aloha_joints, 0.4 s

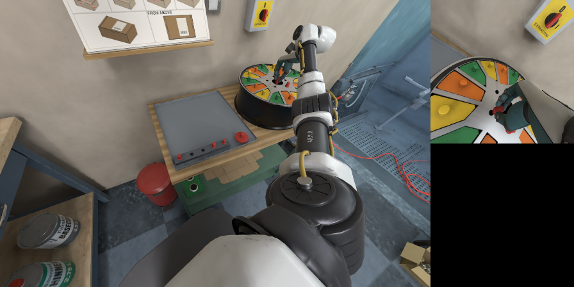R joints 57 67 49 51 -80 -18, 420 -769 1009, 0 0 -100, 93 -38 0, 8, tips 15 34 124, 24 57 125, 7 57 125, -10 43 56, -22 41 51. Torso joints 281. Base. Head -40 49. Camera 93 -57 1371, 44 -42 -80, -63 -77 5
[0.988, 1.164, 0.854, 0.889, -1.401, -0.318, 0.08, 0.015, 0.034, 0.124, 0.024, 0.057, 0.125, 0.007, 0.057, 0.125, -0.010, 0.043, 0.056, -0.022, 0.041, 0.051, 0.281, 0.000, 0.000, 0.000, -0.690, 0.851]

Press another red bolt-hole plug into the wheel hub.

[0.964, 1.166, 0.862, 0.901, -1.386, -0.311, 0.00, 0.016, 0.042, 0.121, 0.023, 0.053, 0.123, 0.006, 0.052, 0.123, -0.010, 0.043, 0.056, -0.021, 0.041, 0.052, 0.281, 0.000, 0.000, 0.000, -0.689, 0.851]
